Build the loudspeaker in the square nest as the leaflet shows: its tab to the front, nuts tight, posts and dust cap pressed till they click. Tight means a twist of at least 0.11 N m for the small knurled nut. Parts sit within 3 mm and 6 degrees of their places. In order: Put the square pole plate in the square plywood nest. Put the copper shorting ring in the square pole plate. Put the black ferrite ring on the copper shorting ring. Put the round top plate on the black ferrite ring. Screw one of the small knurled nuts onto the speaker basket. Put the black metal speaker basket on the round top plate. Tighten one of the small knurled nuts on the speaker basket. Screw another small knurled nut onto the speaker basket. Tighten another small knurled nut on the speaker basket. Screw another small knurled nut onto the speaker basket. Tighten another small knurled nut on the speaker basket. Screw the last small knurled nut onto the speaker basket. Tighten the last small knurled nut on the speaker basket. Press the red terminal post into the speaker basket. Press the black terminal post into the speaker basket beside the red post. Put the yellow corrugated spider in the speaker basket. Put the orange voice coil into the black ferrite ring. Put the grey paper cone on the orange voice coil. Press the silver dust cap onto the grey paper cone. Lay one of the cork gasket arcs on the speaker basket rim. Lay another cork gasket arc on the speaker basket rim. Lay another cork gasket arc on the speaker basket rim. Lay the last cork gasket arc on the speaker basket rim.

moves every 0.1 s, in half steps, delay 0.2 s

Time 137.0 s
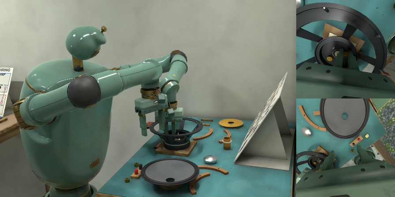C516 R498618552500600499420500439068e452562496 L515643599500600499413501550016e530576669

L499500503499618498500
L501500502499618498500
L501500502500618500500
L501500502500616500500
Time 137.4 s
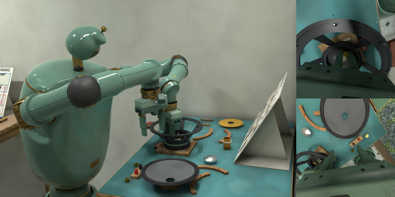C516 R498618552500600499420500439068e452562496 L515643599501600499470501596016e531582670

L501500502499616498500
L501500502499618498500e500518500
L501500502499618498500
L501500502500616500500
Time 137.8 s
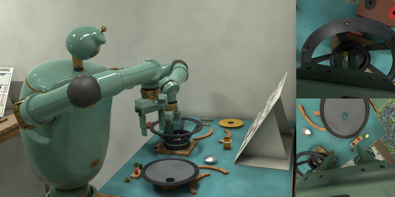C516 R498618552500600499420500439068e452562496 L515643599500600499553501585016e531587670

L501500502500616500500
L500500500499618498500
L502500499499618498500
L502500499500616500500
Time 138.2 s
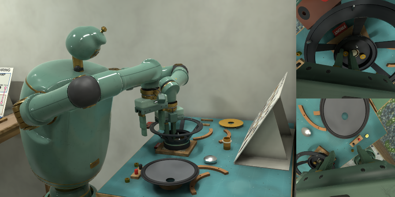C516 R498618552500600499420500439068e452562496 L515643599500600499599500516016e531592670

L502500499500618500500
L500500500499610498500
L500500500499572498500
hold
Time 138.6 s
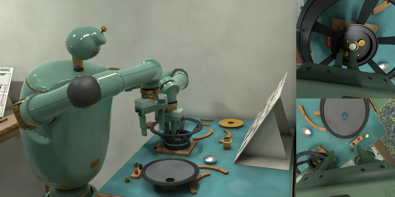C516 R498618552500600499420500439068e452562496 L515643599500600499572499430016e530598670

L500500500500504500500
hold
hold
L500500500500500500514
L500500500500500500503
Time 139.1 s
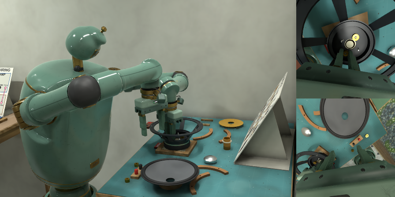C516 R498618552500600499420500439068e452562496 L515643599501600499562499422016e530599670

L500500500500498500500
L498488501500494500500
L498478501500482500500
L498480501500444500500
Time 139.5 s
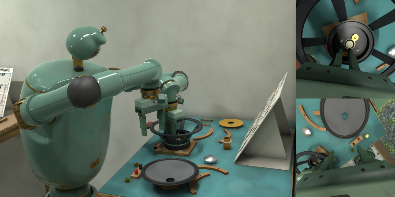C516 R498618552500600499420500439068e453562496 L516642599501600499564499424019e531598670

L498490501500406500500
L498498501500390500500
L497500499500386500500
L497500499500384500500
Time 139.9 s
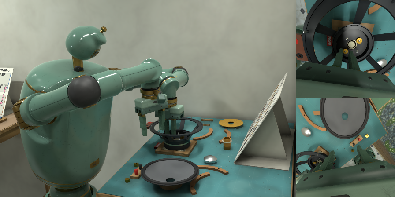C516 R498618552500600499420500439068e452562496 L516639599501600499595499469019e531591670

L498500501500382500500
L498502501500386500500
L498502501500384500500
L498502501500384500500
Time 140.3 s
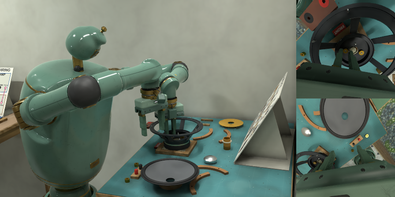C516 R498618552500600499420500439068e452562496 L515639599501600499586500550019e531586670

L500500500500384500500
L499500498500386500500
L497500499500384500500
L497502499500386500500
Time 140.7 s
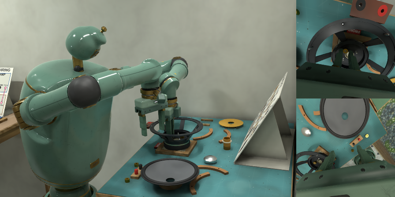C516 R498618552500600499420500439068e452562496 L515639599500600499509501600019e531580670

L498502501500384500500e496466500
L500500500500384500500
L499500498500384500500
L499502498500384500500
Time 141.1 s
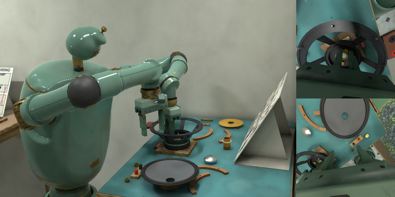C516 R498618552500600499420500439068e453562496 L515639599501600499440501580019e530574670

L498502501500384500505
L498500501500386500500
L498500501500386500500
L500500500500384500500
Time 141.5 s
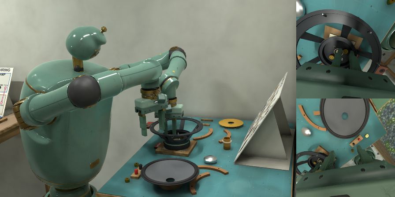C516 R498618552500600499420500439068e453562496 L515639599501600499400501509024e529568669

L500502500501384502500
L500502500501386502500
L500500500500386500500
L498500501500384500500
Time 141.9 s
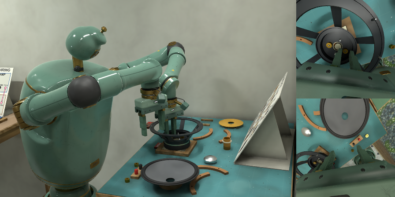C516 R498618552500600499420500439068e453562496 L515640599501600500434500425024e527562667

L498502501500384500500e492478495
L498504501500386500500
L498508501500392500500
L498516501500424500500
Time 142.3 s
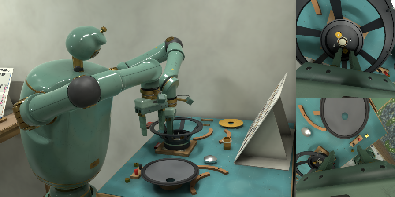C516 R498618552500600499420500439068e453562496 L515640599501600499502499400024e525557665

L498524501500462500500
L500520500
L500510500499498498477
hold
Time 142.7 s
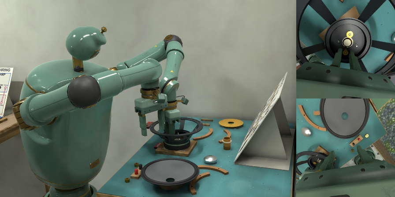C516 R498618552500600499420500439068e453562496 L516643599501600499537499407024e525555663

hold
hold
L499500498500508500500
L499500498500548500500
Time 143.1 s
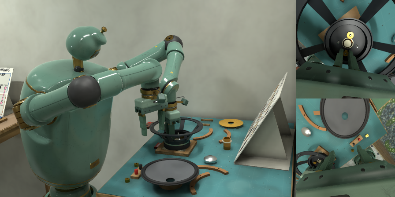C516 R498618552500600499420500439068e453562496 L515644599501600499537499407016e525555663

L499500498500592500500
L499500498500614500500
L499500498498618501500
L499500498498618501500
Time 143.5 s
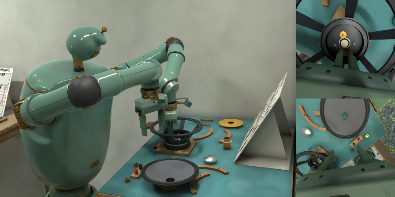C516 R498618552500600499420500439068e453562496 L515644599501600499484500401016e527560665

L499500498500620500500
L499500498500618500500
L499500498500618500500
L499500498500618500500
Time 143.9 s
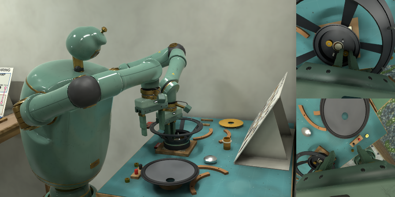C516 R498618552500600499420500439068e453562496 L515644599501600500410500457016e529567667

L499500498498618501500
L499500498498618501500
L497500499497618499500
L498500501499618498500
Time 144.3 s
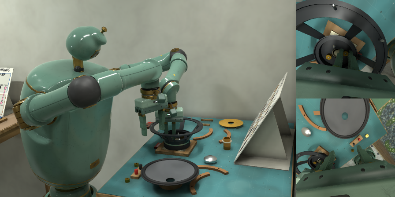C516 R498618552500600499420500439068e453562496 L515644599500600499408501540016e530573669

L498500501500618500500
L498500501500618500500
L500500500500618500500
L500500500500618500500
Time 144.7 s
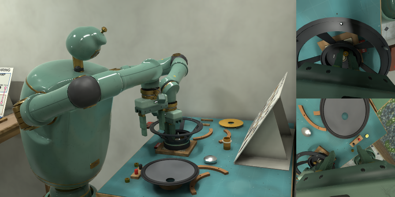C516 R498618552500600499420500440068e452562496 L515644599501600499460501592016e531579670

L500500500500618500500
L500500500499618498500
L500500500499618498500
L500500500500618500500e500518504
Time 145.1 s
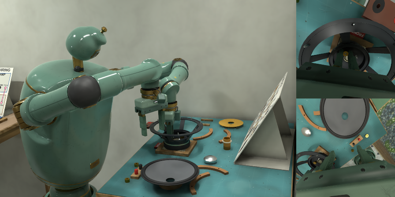C516 R498618552500600499420500439068e453562496 L515644599501600499552500585016e531585670

L500500500500618500500
L500500500500618500500
L500500500500618500500
L500500500500616500500
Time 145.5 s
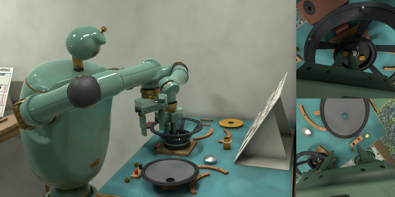C516 R498618552500600499420500439068e452562496 L515644599501600499596499526016e531589670

L500500500500618500500
L502500499500618500500
L502500499500610500500
L502500499500570500500
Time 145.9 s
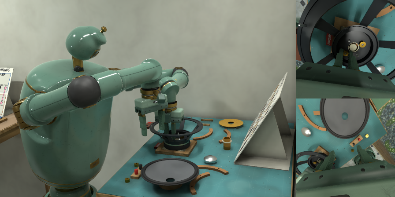C516 R498618552500600499420500439068e452562496 L515644599501600499583499445016e531595670

L500500500500526500500
hold
hold
L500500500500498500515
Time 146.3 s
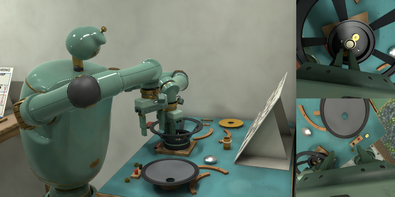C516 R498618552500600499420500439068e452562496 L515644599501600499562499421016e531598670

L500500500500498500503
L500498500
L498488501500494500500
L498478501500482500500
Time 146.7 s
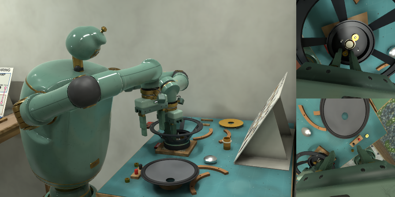C516 R498618552500600499420500439068e453562496 L516643599500600499562499422019e531597670

L498482501500444500500
L498490501500408500500
L498498501500390500500
L498500501500384500500
